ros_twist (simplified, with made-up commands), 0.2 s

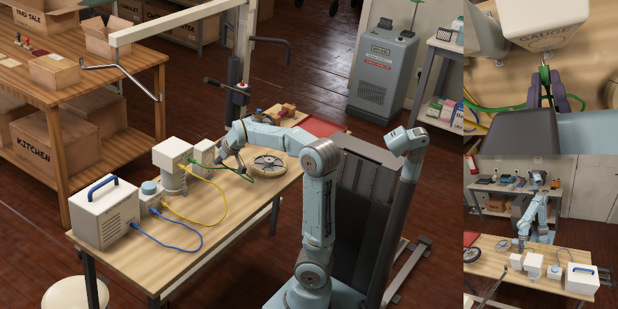R 10 -466 104, 2 -53 -85, -100 -4 0, 14. Base. Camera 1273 532 1174, -67 -50 -54, -62 78 6

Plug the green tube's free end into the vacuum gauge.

twist: {linear: {x: -0.034, y: -0.016, z: -0.025}, angular: {x: 0.01, y: 0.00, z: -0.08}}
gripper: {position: 0.000}
cmd_vel: {linear: {x: 0.000, y: 0.000}, angular: {z: 0.00}}
